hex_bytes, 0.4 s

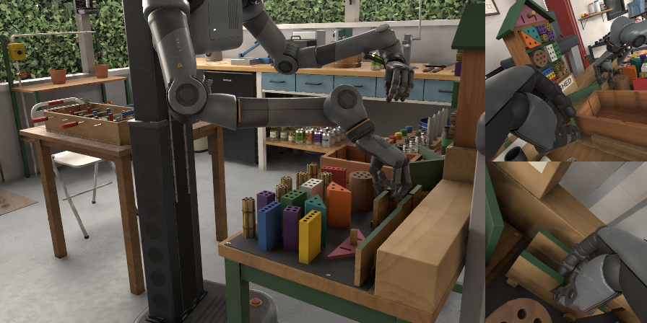R 311 374 949, 1 100 0, 81 -1 -59, 14, tips 16 32 124, 25 62 125, 6 63 125, -13 40 67. L 438 230 1365, -27 85 -46, -19 42 89, 10, tips 17 -34 123, 25 -60 124, 6 -60 125, -14 -60 121. Base. Camera 441, -1 29 96, 100 3 0

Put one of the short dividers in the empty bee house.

800800800800800800FFF8018548017F97B28028007B0802800800800800800800800800800E68800800800800800800800800800800800800800800800
